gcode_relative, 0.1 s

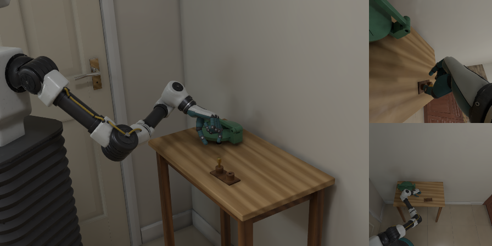R 363 -623 90, -39 -33 -86, 40 -90 16, 19, tips 15 23 124, 15 71 125, 7 43 74, -10 40 66, -22 39 59. Base. Camera -1026 -1244 810, 81 43 -39, 44 -90 -6

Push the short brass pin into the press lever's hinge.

G91 G1 X-10.2 Y-8.7 Z1.2 A0.0 B3.1 C2.0 S19.1
